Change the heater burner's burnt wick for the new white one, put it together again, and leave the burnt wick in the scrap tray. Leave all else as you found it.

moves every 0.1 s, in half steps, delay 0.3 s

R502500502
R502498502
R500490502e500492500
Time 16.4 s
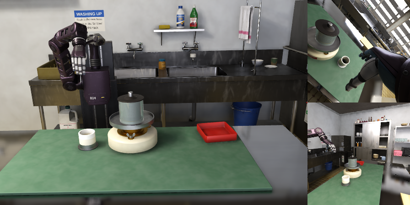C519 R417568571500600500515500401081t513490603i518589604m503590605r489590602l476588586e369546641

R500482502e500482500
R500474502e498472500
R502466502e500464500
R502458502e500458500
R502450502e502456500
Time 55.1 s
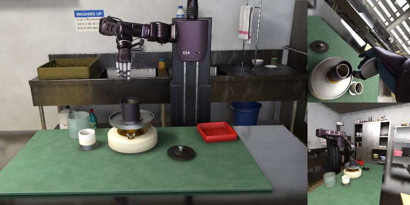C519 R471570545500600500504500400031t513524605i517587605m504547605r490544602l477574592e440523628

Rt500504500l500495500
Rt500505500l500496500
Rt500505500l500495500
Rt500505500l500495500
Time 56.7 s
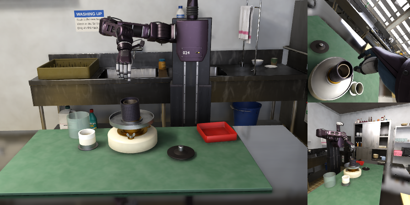C519 R471572544500600500504500400011t513537605i517578606m503542606r490542602l477551592e441524627

R506532497t500458498i500520499m500537500r500539499l500530495
Rt501470496i500525495m500529497r500532496l500526491
Rt500480495m500519496r501520496
Rt500491496m500511496l500510494
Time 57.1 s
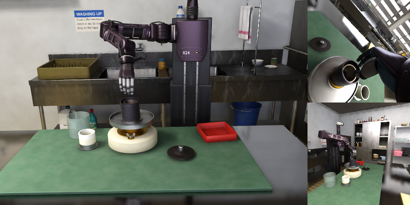C519 R474586540500600501505501400037t512517605i517570606m503563606r489562603l476565593e442528622

Rm500505498
R503508504l500503498
R503526507498498500500l500502498
R502540508e498508502
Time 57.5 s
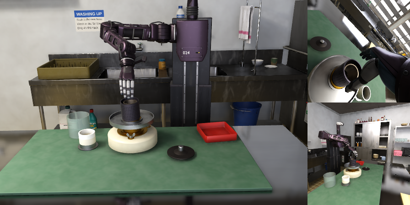C519 R474588540500600500505500400081t513486601i517594601m503593603r490595600l476591584e442529621

R501544506
R502536502
R504520501
hold
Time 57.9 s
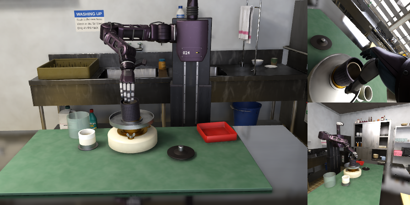C519 R474593541500600500506500400081t513484600i517595601m503595602r490595599l476593582e442530622

hold
Rt500504503i500496503m500496503r500495503l500495504
hold
Rt500505503i500494503m500495503r500494502
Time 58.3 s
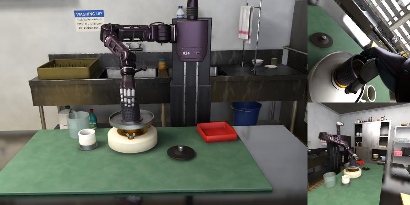C519 R474598541500600500506500400081t513484600i517595601m503595602r490595599l476593582e443532621

Rt500506502i500493502m500494501r500494501l501496503
Rt500505502i500499501m500494501r500494500
Rm500495500r500495500l500497502
Ri500503499m500495500r499495500l500496502
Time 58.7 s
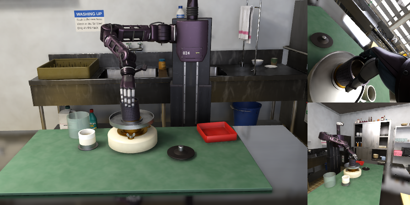C519 R474598541500600500506500400081t513488603i517590604m503591605r490590602l476588585e442531621

Rt500498499i500502499r499495500l500496502
Rt500504501i500499500m500499500r500499500l500499501
Rt500514503i500495502m500498500
Rt500524504i500490503m500496501
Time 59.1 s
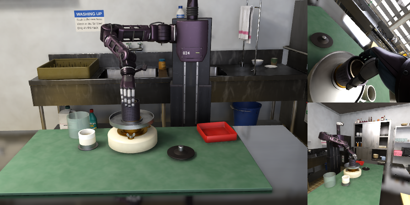C519 R474598541500600500506500400081t513492604i517590604m503585605r490583602l477583588e442531621

Rt500525503i500489503m500494501
Rt499523501i500489502m500488500r500495501l500499500
Rr500494501
Rt499521501
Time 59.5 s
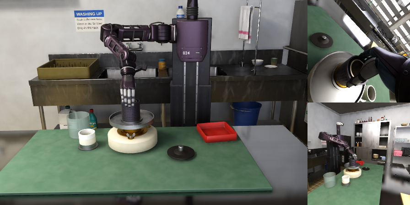C519 R474598541500600500506500400078t513496605i517586605m503587605r490584602l477582589e442531621

hold
Ri500492502l499503499
hold
R502484502
R502464502t497522501
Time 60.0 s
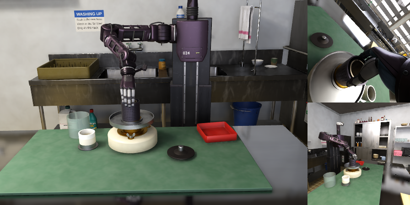C519 R474598541500600500506500400076t514497605i517584605m503585605r489582602l477578590e443531621

R502440502
R502422502
R502410502
R500410502
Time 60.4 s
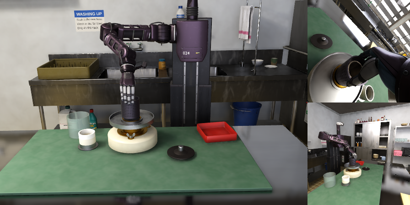C519 R474593541500600500506500400076t513497605i517585605m503585605r489582602l476581589e442530621

R488418511500502500500
R472432524500504500500e490484532
R453474540500508500500e482500552
R437518551500510500500
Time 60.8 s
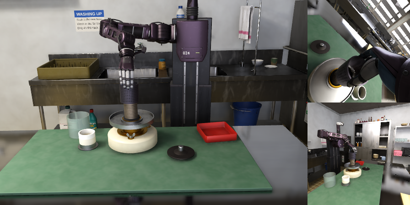C519 R473576541500600499506499400076t512497605i517585605m503585605r489582602l476581589e442525624

R431546556500510500500
R429554556500510500500
R431554556502512502500
R431554556502512502500
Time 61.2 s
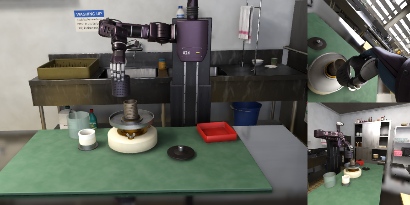C519 R462573550500600499500499400076t512497605i517585605m503585605r489582602l476581589e438526634

R433554554500510502500
R433556554500510500500
R447562543500508500500
R465574529500506502500
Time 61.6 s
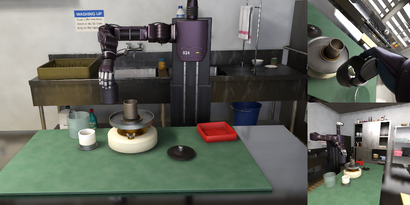C519 R447585561500600500492500400076t512497605i517585605m503585605r489582602l476581589e435533648

R484582513
R497586505
R502586500
R504584499t500521502i499492502m501489501r501495500
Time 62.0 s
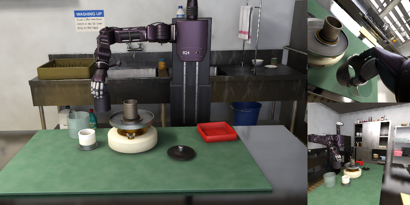C519 R437599569500600500487500401076t512497605i517585606m503585605r489582602l476581589e435538657

R504572499
R504556501
R502530502500500500500
R502510502
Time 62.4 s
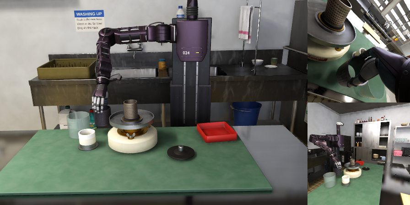C519 R437617569499600500487500401076t512496605i517585606m503585605r489582602l476581589e435539651

hold
hold
R502510500497500496500
R500522500497500494500
R500526502497500494500
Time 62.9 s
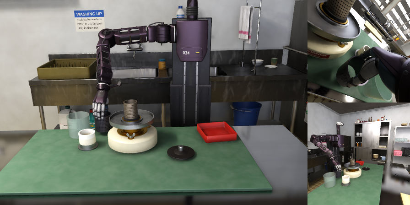C519 R437623569500600500487500401077t513496605i517585606m504585606r489582602l476581589e436540647

R502520502t499516501i500494501m500492500r501496501
Rt500505501i500498500m500497500r500499500
Rt500499500i500501500m500501500r500501500l500501500
Rt500497500i500504499m500503500r500503500l500503499
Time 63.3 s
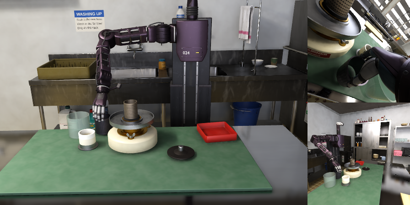C519 R437627569503600498487499401077t513496605i517585606m504585606r489582602l476581589e436541645

Rt500496499i500506498m500505499r500505500l500504498
Rt498486493i500513492m500512494r500516495l500513492
Rt500487493i500511494r500514495
Rt500490495i500507496m500508496
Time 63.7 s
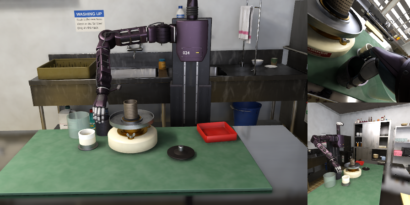C519 R437628569503600498487498401081t513493604i517587605m503587606r489583602l476582589e436541644

Rl500504497
hold
hold
Rt500501500l500501499
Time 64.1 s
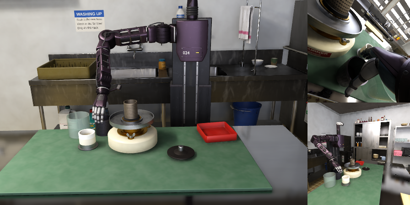C519 R437628569503600498487498401081t512480598i517598599m503598600r489598598l476594582e436541644

Rt500501500
hold
hold
R502480500
R502456500t500504502i500493504m500494504r500493504l500493505
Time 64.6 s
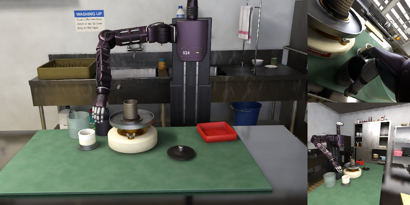C519 R437628569503600498487498401081t513481599i517598599m503599600r489599597l476595581e436541644

R504434499t500511505i500486506m500488505r500487505l500491506
R508422498i500485505m500487504r500487504l500492506
R519418492500498500500t500509504i500494502m500488502r500490502l500496502
R531422482500496500500t500508502i500496501m500495501l500497501
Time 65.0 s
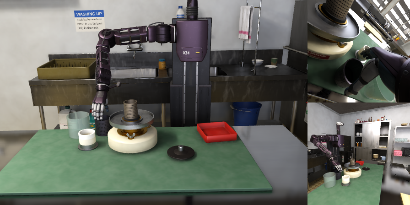C519 R437622569503600498487498401081t512482599i517595601m503596602r489596599l477591584e436540647

R548432466502494502500t500499500i500496501l500498501
R565442455502490502500t500506501i500491501m500498500r500499500
R575450447500488502500t500502500i500499500m500499500l500503499
R579458444500490502500t500511502i500499500m500498500l500500501
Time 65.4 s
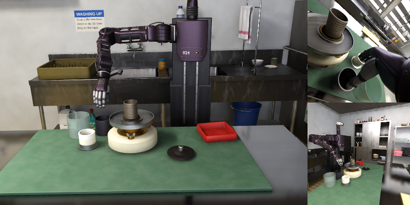C519 R441606567503600498488498401077t512494604i517584605m503583605r489584602l477583588e435538653

R579460444500490502500t500500499i500504500m500499500
R579460446500488502500t500499500i500502500m500500499
R580462448500488502500t500496499m500501500
R576466449500488502500m500501500l500499501
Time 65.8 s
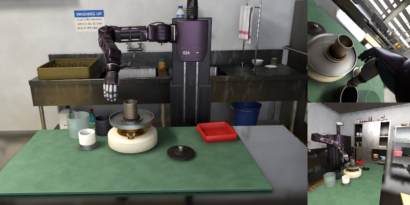C519 R456596555501600499496499400069t512499605i517580606m503582605r489583602l477584588e436535643

R556486461
R536508477500496500500l500500501
R517512493500498500500
hold
